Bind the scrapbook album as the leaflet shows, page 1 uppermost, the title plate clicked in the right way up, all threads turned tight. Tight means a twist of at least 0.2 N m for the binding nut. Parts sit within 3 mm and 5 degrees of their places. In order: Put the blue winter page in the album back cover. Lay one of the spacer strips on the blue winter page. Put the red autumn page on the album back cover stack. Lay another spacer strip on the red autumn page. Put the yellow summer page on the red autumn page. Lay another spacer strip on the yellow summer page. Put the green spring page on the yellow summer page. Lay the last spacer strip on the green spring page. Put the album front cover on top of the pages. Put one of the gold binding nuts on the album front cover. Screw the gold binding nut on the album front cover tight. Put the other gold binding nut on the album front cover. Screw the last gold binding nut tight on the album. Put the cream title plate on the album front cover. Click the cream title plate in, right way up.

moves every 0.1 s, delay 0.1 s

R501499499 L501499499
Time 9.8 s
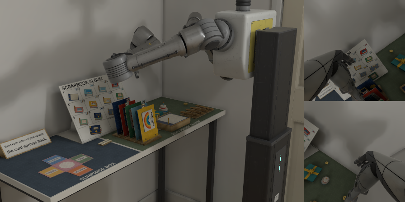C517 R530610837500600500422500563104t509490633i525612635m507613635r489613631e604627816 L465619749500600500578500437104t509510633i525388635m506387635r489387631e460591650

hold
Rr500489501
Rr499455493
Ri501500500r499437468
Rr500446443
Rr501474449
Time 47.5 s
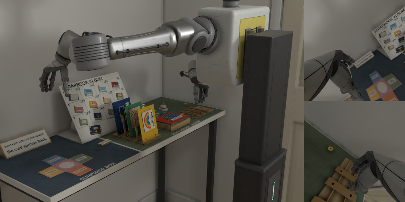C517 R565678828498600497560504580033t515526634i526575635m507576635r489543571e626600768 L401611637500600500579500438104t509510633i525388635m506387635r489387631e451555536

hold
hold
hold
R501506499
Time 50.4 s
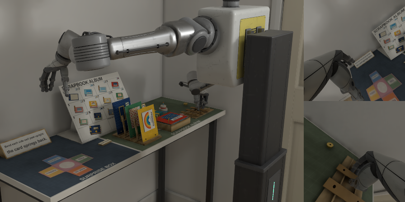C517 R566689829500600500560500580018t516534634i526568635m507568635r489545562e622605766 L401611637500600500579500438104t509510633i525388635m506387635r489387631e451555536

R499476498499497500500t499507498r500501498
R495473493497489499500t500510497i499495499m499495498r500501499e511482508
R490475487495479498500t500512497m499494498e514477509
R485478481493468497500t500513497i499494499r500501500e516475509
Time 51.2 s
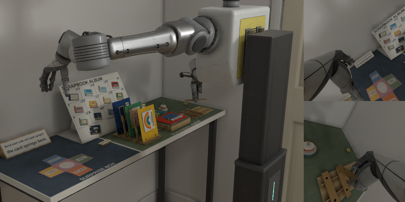C517 R557671818509599491503509600018t516534634i525568635m506568635r489547560e633588772 L402611637500600500579500438104t509510633i525388635m506387635r489387631e451555536

R474489468491455501500t499505499
R473493465492455504500t499505499
R472496464492455506500t499504499i499498499m500498499r500500501
R471499463491456506500t499504499r500499501
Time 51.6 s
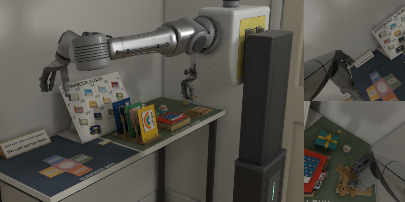C517 R545667803517598488435520573019t516533634i526568635m506568635r489547560e634578776 L401611637500600500579500438104t509510633i525388635m506387635r489387631e451555536

R471499463491456507500t499505499i500499500r500499502
R470499462492455507500t499507498i500497500m500497499
R469499462494455507500t499510497i500496499m500496498r500501500
R468499459496455508500t499509497r500501499
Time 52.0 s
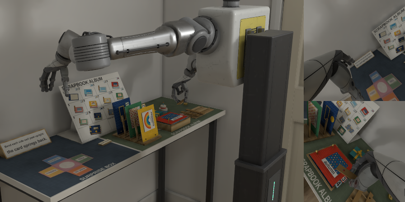C517 R534667789517598488405520523019t516533634i526568635m507568635r489546562e628574779 L402611637500600500579500438104t509510633i525388635m506387635r489387631e451555536

R467500457498455509500t499508498i499495499m500495499
R467501456500456510500t499508498m500495499r500500499
R467501455501457511500t499512497i499493498m500493498
R471503460501462510500t499511497i499495498m500495498
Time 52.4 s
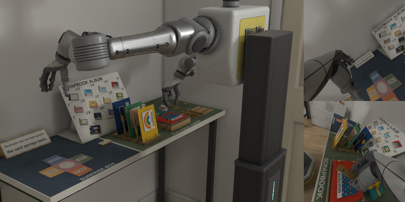C517 R518668769509600496413506451018t516533634i525567636m507567635r489547561e610576782 L401611637500600500579500438104t509510633i525388635m506387635r489387631e451555536

R476505469501469508500t498508499i500497499m500496499
R485508480501481505500t498505499i500498500m500497499
R494511491500491502500t498504499i500499500m500498499r500499501
R499510497t498503499m500498499r500499503e490506498
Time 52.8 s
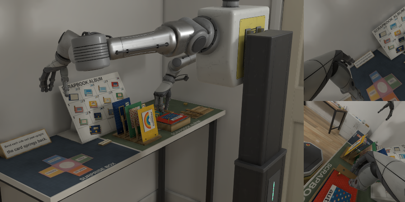C517 R509670759500600500437500423019t516533634i526567635m507567636r489547561e601581781 L401611637500600500579500438104t509510633i525388635m506387635r489387631e451555536

R501507500t499502499m500499499r500498504
Rt499502500i500499500r500499504
Rt499502500r500499503
Rt499502500r500499503
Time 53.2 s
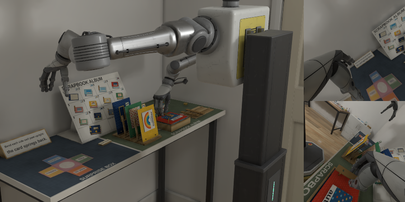C517 R509673758500600500439500421020t515532634i526568636m507568635r489545565e599583781 L401611637500600500579500438104t509510633i525388635m506387635r489387631e451554536

Rt499502499i500500499r500499503
R501500499t500502499m499499500
R501502499500500498500t500502499r500500502
R500504499499501497500t500503499
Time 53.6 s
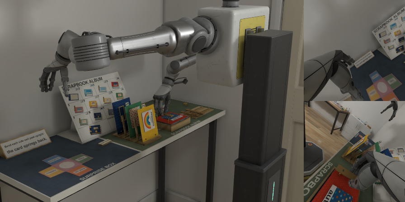C517 R508673758500600500438500421020t515531634i526568635m507568635r489544568e599583781 L401611637500600500579500438104t509510633i525388635m506387635r489387631e451554536

R500506499t500507499i499497500m500497499r500500499
R501507500500501499500t501511497i499495499m500495498r500500497
R501507500t501515496i499493498m500493497
R501505499t500511497i499494499m500494498r500500497
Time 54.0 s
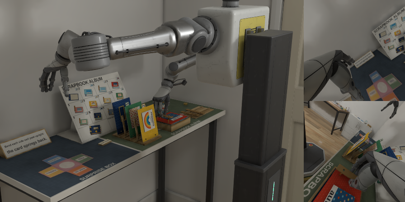C517 R508677758503600499437501422018t516533634i526568635m507568635r489544567e597585780 L401611637500600500579500438104t509510633i525388635m506387635r489387631e451554536

R501503499t500507498i499496499m500496498r500501497
Rt500505499i500497500m500497499
Rt499504499i500498499r500501498
Rt499503499i500499499m500498499
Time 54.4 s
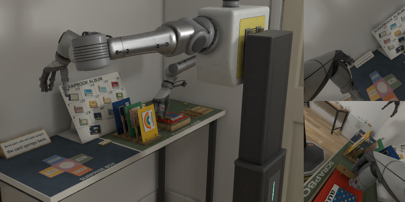C517 R508678757503600499437501422019t516533634i526567636m507567635r489545564e597585780 L401611637500600500579500438104t509510633i525388635m506387635r489387631e451554536

Rt499502500m500499500r500500501
R501501500t499502500i499500500r500500503
R501502500t500505499i500499500m500498500
Rt500506498m500497499r500500501
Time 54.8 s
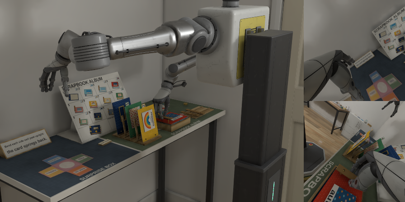C517 R508679758503600499437501422020t515532634i525568635m507568636r489545565e597586780 L401611637500600500579500438104t509510633i525388635m506387635r489387631e451554536

Rt500505499i500498500
Rt499503499
Rt499503500m500498499r500500501
R502500500t500502500i500499500
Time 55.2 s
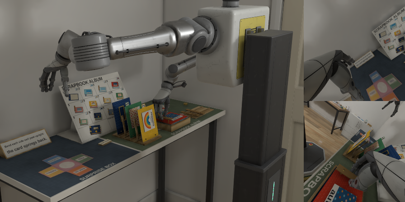C517 R508679758503600499437501422019t516532634i526568636m507568636r489545565e597586780 L401611637500600500579500438104t509510633i525388635m506387635r489387631e451554536

R502503500501500502500t500501500i500500499m500499500r500500501
R502505499502499504500t500500499i500501500m500501500r500500499
R502507499502499505500
R502507500502499505500t500499500i500501501m500502500
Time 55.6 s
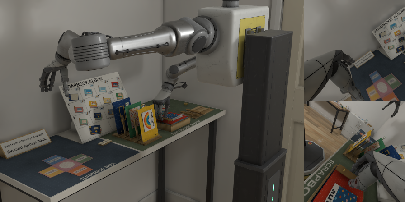C517 R508680758501600500438501422021t515531634i526568635m507568636r489545566e598587779 L401611637500600500579500438104t509510633i525388635m506387635r489387631e451554536

R502504500i500502500
R502501499501500501500t499497500i500503500m500503500
Rt499496500
Rt499495500i500502500m500502500
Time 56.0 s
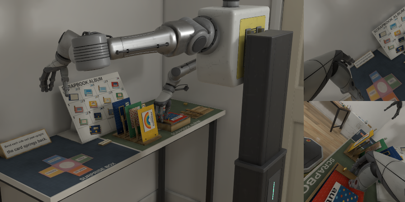C517 R508682758496600503438500421024t515531634i526571636m507571636r489545565e599588779 L401611636500600500579500438104t509510633i525388635m506387635r489387631e451555536

hold
R502500500t499495501
R502498500
R502492500
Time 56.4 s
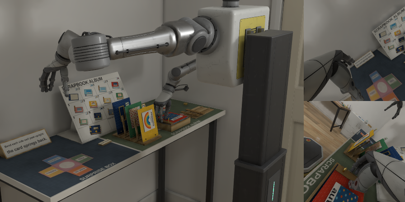C517 R509682758496600503438500421028t515528634i526572636m507572636r489545565e600588779 L401611637500600500579500438104t509510633i525388635m506387635r489387631e451555536

R501484500t500499500i500501500m500501500r500500501
R500475499500502500500t500502500r500499503
R500467498500504500500t501504500i500497500m499497500r500499506
R498458496499511500500t501506500i500494500m499494500e510476508
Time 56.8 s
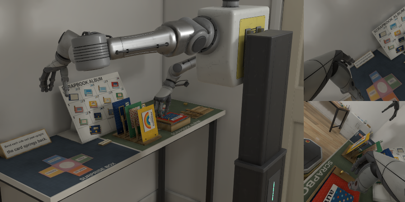C517 R508672757496600503436500423029t515527634i526572636m507572636r489544568e602582781 L401611637500600500579500438104t509510633i525388635m506387635r489387631e451554536

R496452494498519499500t501506500i500494500
R494447491498526499500t501505500i500496500m500496500
R492446488498530499500t500501499m500498499
R490452483498532499500t501509497i499494498m500494497r500500499
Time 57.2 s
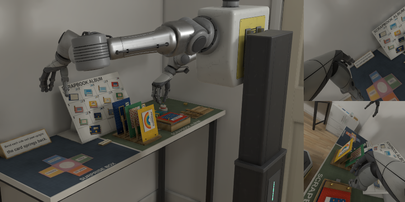C517 R506653755499600502416500445017t516533634i526566636m507566636r489544571e608575783 L401611637500600500579500438104t509510633i525388635m506387635r489387631e451554536

R487462478498534499500t500501500i500499500m500499500r501500500
R482477471499535499500t500503499i500498499m500498499
R478490464500535499500t501511496i499495498m500495498r500500498
R476498460500536500500t500499501i500502501m500502501r500500501
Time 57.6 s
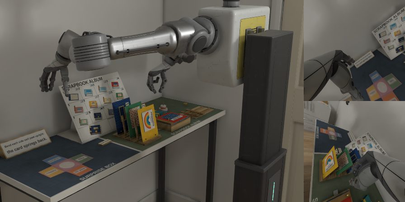C517 R500639744501600500400501492011t516537633i525563635m507563634r490544571e608582780 L402611637500600500579500438104t509510633i525388635m506387635r489387631e451555536

R475500458501536500500i500503501
R476500458501535500500r500500501
R478499460501533500500
R483500468501526499500
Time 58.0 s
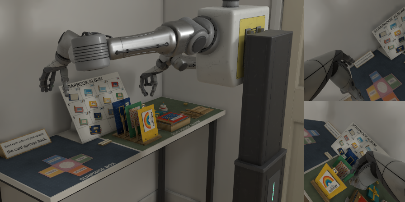C517 R489639727501600499410501543013t516536634i525565635m507565636r490544571e587606768 L401611637500600500579500438104t509510633i525388635m506387635r489387631e451555536

R489500478501517499500
R496500489500508499500
R500500497500503500500
hold
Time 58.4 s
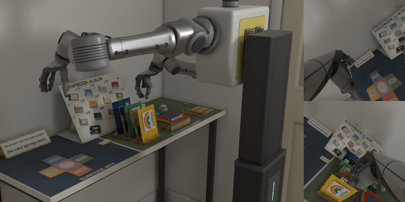C517 R484639719501600499421502562014t516535634i525565635m507566636r489544571e572615756 L401611636500600500579500438104t509510633i525388635m506387635r489387631e451555536

hold
hold
hold
hold
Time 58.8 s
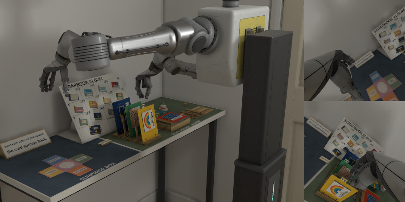C517 R484639719501600499421502562014t516535634i525565635m507566636r489544571e572615756 L401611636500600500579500438104t509510633i525388635m506387635r489387631e451555536

R502500501
hold
hold
hold
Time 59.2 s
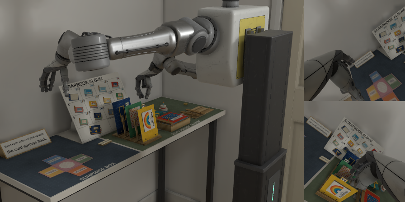C517 R485639719501600499421502562014t516535634i525565635m507566636r489544571e572615756 L401611637500600500579500438104t509510633i525388635m506387635r489387631e451555536

hold
R502503499
R503508499
R504515498
R505519497
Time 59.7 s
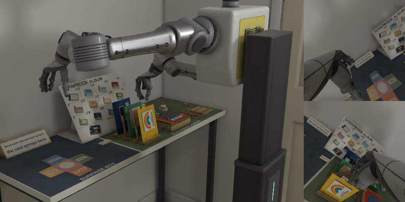C517 R485643719501600499421502562014t516535634i525565635m507566636r489544571e573617755 L401611636500600500579500438104t509510633i525388635m506387635r489387631e451555536

R505521497e507505498
R505520498t500502500i500499500m500498500
R504516498t501506500i500495500m500494500
R503511499
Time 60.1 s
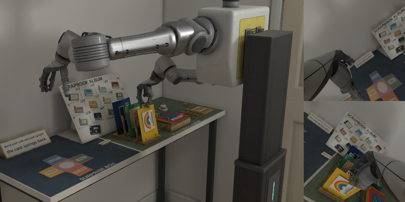C517 R486652718501600499421502562011t516537634i525564635m507564636r489544571e577619754 L401611637500600500579500438104t509510633i525388635m506387635r489387631e451555536

R503505499500499500500t501505500i500495500m500494500
Rt501505500i500495500m500494500
Ri500495500
Rt500501500i500498500m500498499
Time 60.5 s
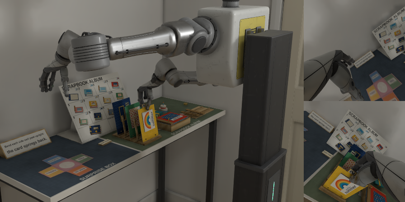C517 R487653718501600499421502561000t517542635i525559636m507558636r489544571e578620753 L401611636500600500579500438104t509510633i525388635m506387635r489387631e451555536

R501500500t502517493i498493497m499492495r500500499
Rt504534482i496485492m499484489r500500497
R501499500t506544473i495479489m498479486
R501497501t506542474i496479489r500500497
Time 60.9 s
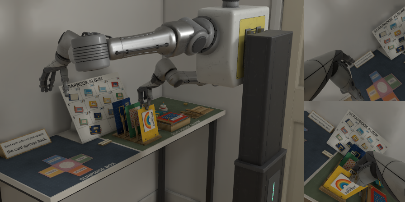C517 R487653718502600499421502561000t518545634i524557635m505557635r489544569e577620753 L401611636500600500579500438104t509510633i525388635m506387635r489387631e451555536

R500491502499501499500t505541475m500479487r500500497
R499485503498501497500t505540475r500500497
R499478506498500497500t505540475r500500497
R501470513498500497500t505540476r500501497e492484513
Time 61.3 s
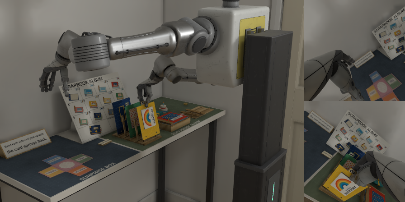C517 R486649718504600497421505561000t518546633i524558635m506556635r489544566e576619754 L401611636500600500579500438104t509510633i525388635m506387635r489387631e451555536

R508466523498500498500t505540476r500501497
R517467533t505540476r500501497
R526473540t505540476i496478488
R532479545t504540476r500501498
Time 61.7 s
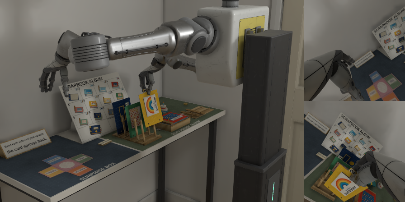C517 R490636729506600495421508561000t518546633i524558635m506556635r489545562e578612761 L401611637500600500579500438104t509510633i525388635m506387635r489387631e451555536

R534486547498502499500t504540476e546479523
R533493545495505499500t504540476i495478489r499502499e547480519
R529501541491510499500t504540476e543486510
R525510536485516498500t504540476
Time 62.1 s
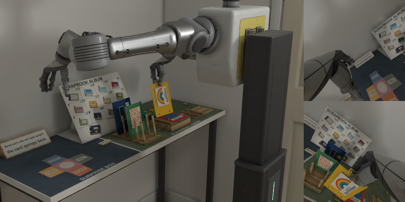C517 R504631749507599489425512565000t518546633i525558635m506556635r489547560e597603770 L402611637500600500579500438104t509510633i525388635m506387635r489387631e451555536

R522518532480522498500t504540476
R520522530476525498500t504539476i496477488
R519524529475526498500t504539476
R520525528476526497500t504539476
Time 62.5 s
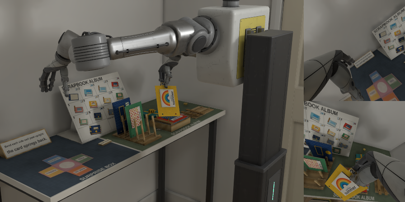C517 R513640762499588453453541578000t518546633i525558635m506556635r488547560e615604768 L401611637500600500579500438104t509510633i525388635m506387635r489387631e451555536

R521525527476526497500t504539476
R521525527475526498500t504539476
R521526526475526498500t503539476
R521526525476526497500t503539476
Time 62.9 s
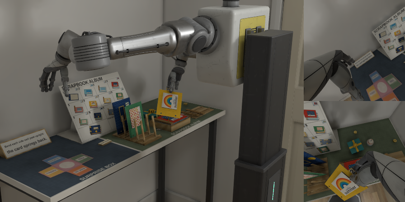C517 R521650773478565427484571568000t518546633i525558635m506556635r488547560e622608764 L401611637500600500579500438104t509510633i525388635m506387635r489387631e451554536

R521525525476526497500t503539476
R521526525476526497500t503539476
R519525522478524498500t503539476
R517523518481520498500t503539476
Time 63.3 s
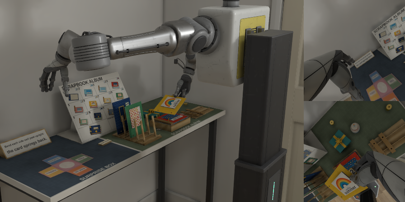C517 R528659782454541421507590543000t518546633i525558635m506556635r488547560e625611761 L401611637500600500579500438104t509510633i525388635m506387635r489387631e451555536

R512520512487514499500t503539476
R507518506493508499500t503539476
R503514502t503539476
R501509500t503539476
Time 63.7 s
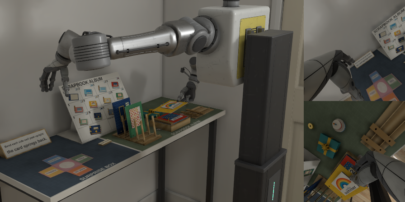C517 R531668787440528425514596524000t518546633i525558635m506556635r488547560e624614758 L402611637500600500579500438104t509510633i525388635m506387635r489387631e451555536

R500504499t503539476
R501501499t502539476
Rt502539476
Rt502539476
Rt502539476
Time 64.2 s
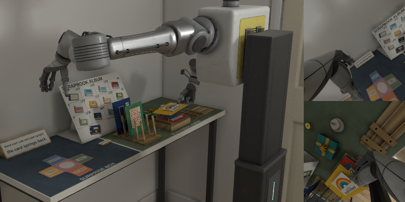C517 R531670787441529425515596525000t518546633i525558635m506556635r488547560e623615758 L401611637500600500579500438104t509510633i525388635m506387635r489387631e451555536

Rt502539477
Rt502539477
Rt502539477
Rt502539477
Rt502539477
R501500500501500502500t502539477
R501503501504499504500t502539477m498480488
R501505501505499505500t501539477
R501507500504499504500t501539477
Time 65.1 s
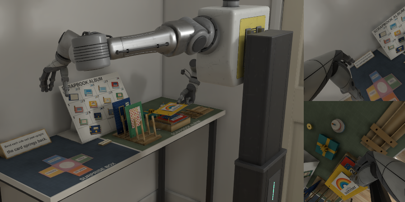C517 R531670788440529425512595528000t518546633i525558635m507556635r488547560e624615757 L401611637500600500579500438104t509510633i525388635m506387635r489387631e451555536

R501508499t501539477
R500508499501500501500t501539477
R500507500t501539477
Rt501539477
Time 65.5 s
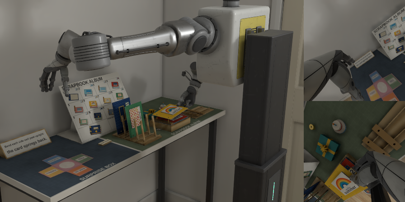C517 R531674788440530426508595531000t518546633i525558635m507556635r488547560e624617755 L402611637500600500579500438104t509510633i525388635m506387635r489387631e451555536

Rt501539477
Rt501539477
Rt501539477
R501500499t499523490i498487495m499489494
R501502499501500499500t500502499i500499499m500499499
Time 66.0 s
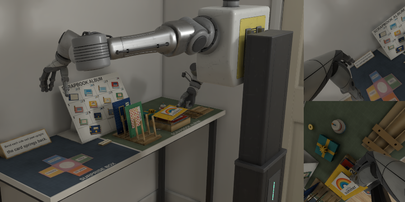C517 R531675788440530426508595532000t518546633i525558635m507556635r488547560e624617755 L402611637500600500579500438104t509510633i525388635m506387635r489387631e451555536

R501504499t500499500i500501500m499500500
R501504499501500499500m499500500
R501504499501500498500i499501500m500501500
R501502499501500499500t500500499
